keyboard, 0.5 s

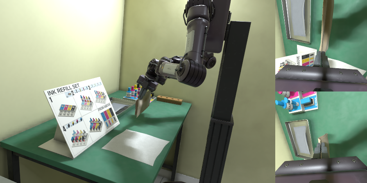R 123 327 1363, -34 93 13, 87 36 -35, 2. L 45 328 1166, -34 93 13, 87 36 -34, 2. Base. Camera 499, 2 25 97, 100 -9 0

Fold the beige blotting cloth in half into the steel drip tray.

R> a57 r1 w46 i1 j3 x2 L> a58 w45 i1 j3 x2
